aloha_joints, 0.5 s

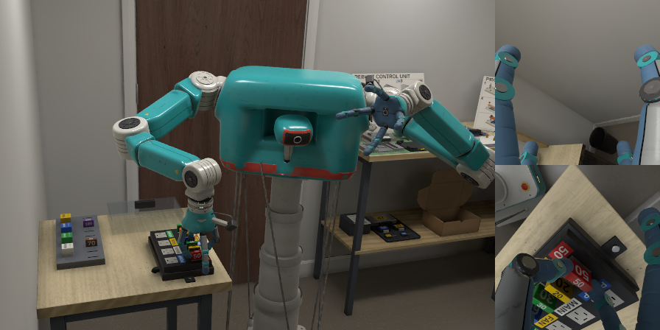R joints 65 40 -65 87 77 -92 120, 477 -184 56, -8 -4 -100, 45 -89 0, 21, tips 0 -15 120, 75 0 122, 0 20 123, -79 0 120. L joints 39 58 -7 139 -131 59 -55, 459 189 419, 82 -57 -11, -57 -82 -5, 126, tips 0 73 123, 73 0 123, 0 -73 123, -73 0 123. Torso joints 491. Base. Camera 1643 71 705, -94 -11 -33, -14 99 5
[0.689, 1.004, -0.121, 2.433, -2.293, 1.038, -0.956, 1.00, 0.000, 0.073, 0.123, 0.073, 0.000, 0.123, 0.000, -0.073, 0.123, -0.073, 0.000, 0.123, 1.136, 0.692, -1.128, 1.517, 1.344, -1.614, 2.103, 0.17, 0.000, -0.015, 0.120, 0.075, 0.000, 0.122, 0.000, 0.020, 0.123, -0.079, 0.000, 0.120, 0.491, 0.000, 0.000, 0.000]

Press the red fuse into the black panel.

[0.692, 1.005, -0.121, 2.433, -2.292, 1.040, -0.955, 1.00, 0.000, 0.073, 0.123, 0.073, 0.000, 0.123, 0.000, -0.073, 0.123, -0.073, 0.000, 0.123, 1.122, 0.724, -1.114, 1.581, 1.332, -1.599, 2.132, 0.20, 0.000, -0.016, 0.120, 0.075, 0.000, 0.122, 0.000, 0.021, 0.123, -0.078, 0.000, 0.121, 0.491, 0.000, 0.000, 0.000]
